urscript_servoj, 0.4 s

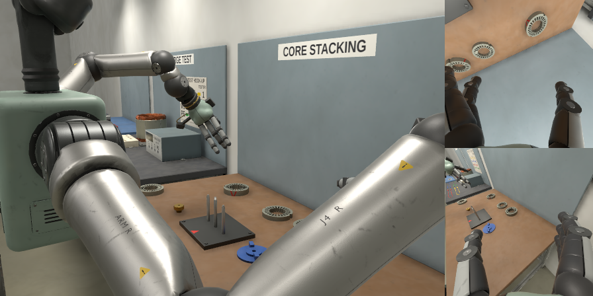R joints -2 70 38 96 -74 34 147, 527 -444 300, 61 72 -33, 75 -66 -4, 126, tips 0 -75 145, 23 74 147, 0 74 147, -23 74 147. L joints 130 53 -112 118 -71 -15 32, 624 263 287, 70 3 -72, 36 85 39, 126, tips 0 76 145, 23 -102 129, 0 -74 147, -23 -102 129. Torso joints 714. Base. Camera -37 -800 499, 52 83 -21, 85 -53 -1
servoj([-0.0346, 1.2271, 0.6592, 1.6767, -1.2952, 0.5859, 2.5593]) # right
rq_move(0) # right
set_thumb([0.000, -0.075, 0.145]) # right
set_index([0.023, 0.074, 0.147]) # right
set_middle([0.000, 0.074, 0.147]) # right
set_ring([-0.023, 0.074, 0.147]) # right
servoj([2.2709, 0.9180, -1.9468, 2.0615, -1.2314, -0.2541, 0.5590]) # left
rq_move(0) # left
set_thumb([0.000, 0.076, 0.145]) # left
set_index([0.023, -0.102, 0.129]) # left
set_middle([0.000, -0.074, 0.147]) # left
set_ring([-0.023, -0.102, 0.129]) # left
set_torso([0.714])
set_base([0.000, 0.000, 0.0000])

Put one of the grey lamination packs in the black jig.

servoj([-0.0345, 1.2271, 0.6604, 1.6767, -1.2961, 0.5865, 2.5594]) # right
servoj([2.1046, 0.9896, -1.9174, 1.9607, -1.1110, -0.3323, 1.0420]) # left
set_index([0.023, -0.103, 0.129]) # left
set_ring([-0.023, -0.103, 0.129]) # left
set_base([0.000, 0.000, -0.0004])
